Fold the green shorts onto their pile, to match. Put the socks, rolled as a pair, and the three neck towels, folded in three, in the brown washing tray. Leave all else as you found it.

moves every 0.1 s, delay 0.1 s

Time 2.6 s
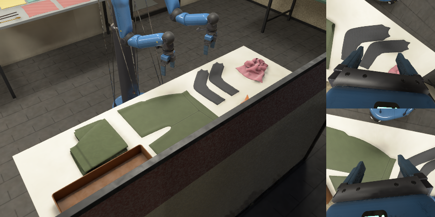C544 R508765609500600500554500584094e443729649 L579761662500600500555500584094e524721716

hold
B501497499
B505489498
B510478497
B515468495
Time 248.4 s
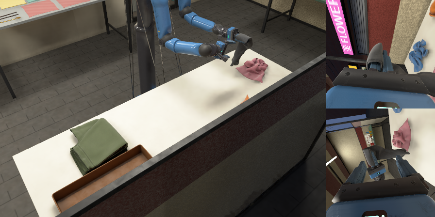C544 R606732620578531555475595482085e505729644 L632729640565493424512599501008e542729745

L500506500506499495500
L501515500514499488500
L502525499524499481500
L502534500531499475500
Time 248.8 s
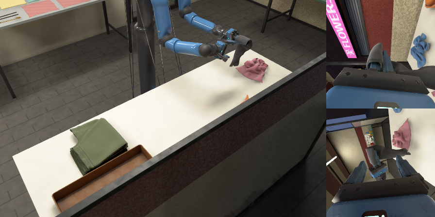C544 R605732620578531555475595482085e505729644 L632734640565496424525595517008e542729745

L502538501535500472500
L501538502535502473500
L500533503530502476500
L500524503522502482500
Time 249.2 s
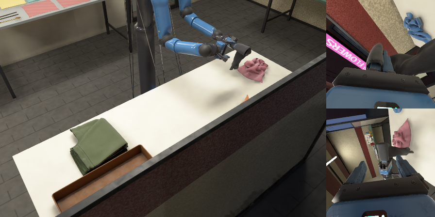C544 R606732620578531555474595482085e505729644 L633750640565508424558559556008e543729744

L500513502513502490500
L500505501
L500501501501500500500
hold
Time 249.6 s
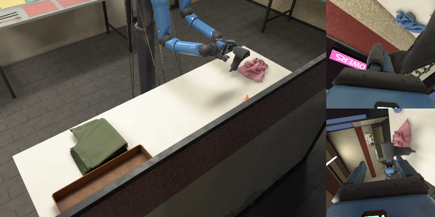C544 R606732620578531555475595482085e505729644 L633755640565512425566541563008e544729743

L500499500
hold
hold
hold
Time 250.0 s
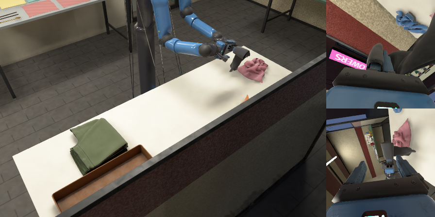C544 R606732620578531555475595482085e505729644 L633755640565512425566541563008e544729743

hold
hold
hold
hold
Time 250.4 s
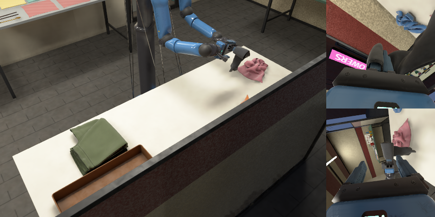C544 R606732620578531555475595482085e505729644 L633755640565512425566541563008e544729743

hold
hold
hold
hold
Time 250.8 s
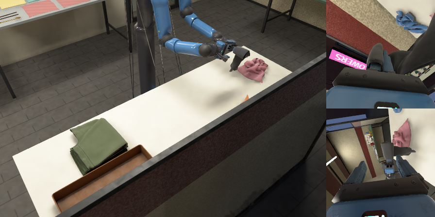C544 R606732620578531555475595482085e505729644 L633755640565512425566541563008e544729743

hold
hold
hold
hold
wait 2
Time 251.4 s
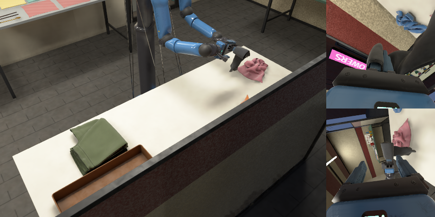C544 R606732620578531555475595482085e505729644 L633755640565512425566541563008e544729743

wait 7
L500500500501500499500
L500501500504501496500
L500504501510502490500
L500507501517503483500
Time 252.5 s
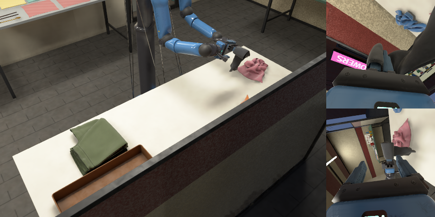C544 R606732620578531555475595482085e505729644 L633755640565513425568535565008e544729743

L500510501523504477500
L499512502528506471500
L499514502532507468500
L499514502533508467500
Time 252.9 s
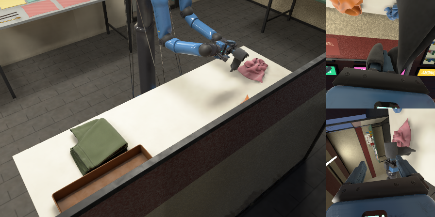C544 R606732620578531555475595482085e505729644 L632760641565516425576482562008e544729743

L499514502533508467500
L499513503531508469500
L499511502527508473500
L499509502522506479500
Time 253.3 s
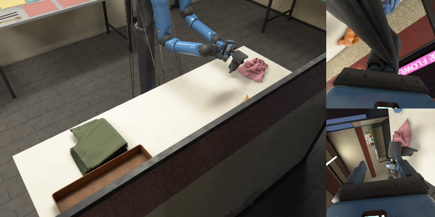C544 R606732620578531555475595482085e505729644 L632766642564521426559425530008e545729742

L499506501515504485500
L499503501508503492500
hold
L500500500
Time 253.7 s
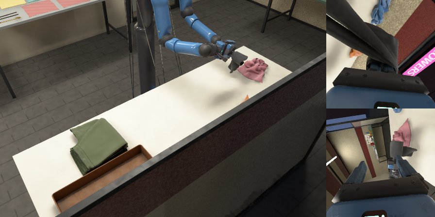C544 R606732620578531555475595482085e505729644 L632768642564522427544411511008e545729742

L500500500
hold
hold
hold
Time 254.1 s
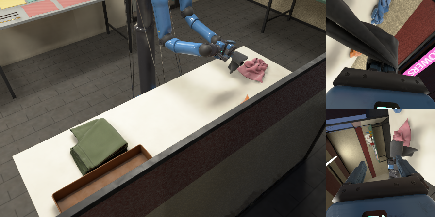C544 R606732620578531555475595482085e505729644 L632769642564522427544411511008e545729742

hold
hold
hold
hold
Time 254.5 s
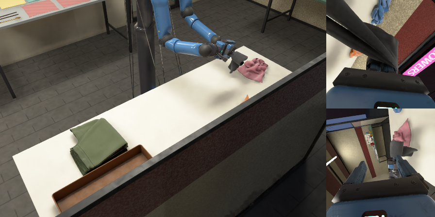C544 R606732620578531555475595482085e505729644 L632769642564522427544411512008e545729742

hold
hold
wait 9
L500500500508503491500
L500500500516506482500
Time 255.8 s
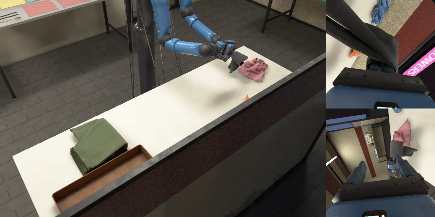C544 R606732620578531555475595482085e505729644 L632769642564522427544411512008e545729742

L500499500519507478500
L500499500519506478500
L500499501519506479500
L499500500519507479500
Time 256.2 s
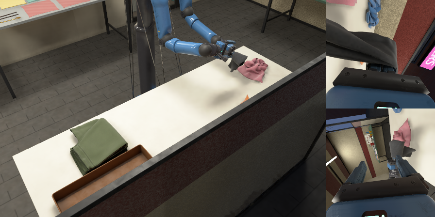C544 R606732620578531555475595482085e505729644 L632769642564522427516403484008e545729742

L499500500519507478500
L500499500519507478500
L500499500518506479500
L500499500518506479500
